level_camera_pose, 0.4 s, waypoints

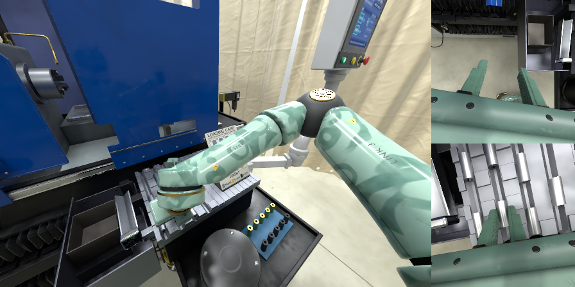R -113 363 262, -27 88 39, 82 0 57, 17. L -413 165 19, -20 87 46, 92 0 39, 50. Base. Head -23 29. Camera 543, 0 48 88, 100 0 0
R472591315473588539582500557017 L397541255480587546592500539050 B500500500 E500500

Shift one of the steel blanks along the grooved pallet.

R472588315473588539582500557000
